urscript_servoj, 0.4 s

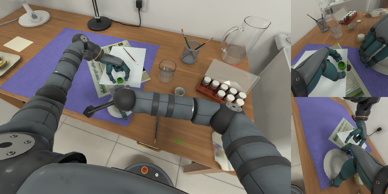R joints 64 -8 -92 93 32 -75 63, 336 211 790, 0 0 -100, 74 67 0, 96, tips 15 -18 120, 20 110 122, 4 110 124, -12 107 122, -28 103 103. L joints 41 40 -16 57 82 -91 -51, 469 276 781, -27 -22 -94, -63 78 -1, 43, tips 15 -18 125, 24 -76 125, 7 -76 126, -10 -40 66, -22 -39 59. Torso joints 656. Camera 120 25 1283, 50 17 -85, 32 -95 0
servoj([1.1187, -0.1455, -1.6031, 1.6268, 0.5597, -1.3070, 1.0950]) # right
rq_move(0) # right
set_thumb([0.015, -0.018, 0.120]) # right
set_index([0.020, 0.110, 0.122]) # right
set_middle([0.004, 0.110, 0.124]) # right
set_ring([-0.012, 0.107, 0.122]) # right
set_little([-0.028, 0.103, 0.103]) # right
servoj([0.7130, 0.6900, -0.2786, 1.0020, 1.4290, -1.5892, -0.8948]) # left
rq_move(141) # left
set_thumb([0.015, -0.018, 0.125]) # left
set_index([0.024, -0.076, 0.125]) # left
set_middle([0.007, -0.076, 0.126]) # left
set_ring([-0.010, -0.040, 0.066]) # left
set_little([-0.022, -0.039, 0.059]) # left
set_torso([0.656])

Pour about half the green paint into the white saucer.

servoj([1.0634, -0.1916, -1.6157, 1.5362, 0.5096, -1.2673, 1.0766]) # right
set_thumb([0.012, -0.011, 0.122]) # right
set_index([0.020, 0.103, 0.125]) # right
set_middle([0.004, 0.107, 0.124]) # right
set_ring([-0.011, 0.101, 0.123]) # right
servoj([0.8988, 0.6105, -0.3831, 0.7246, 1.3875, -1.7161, -1.1754]) # left
rq_move(140) # left
set_little([-0.021, -0.039, 0.059]) # left
set_torso([0.655])
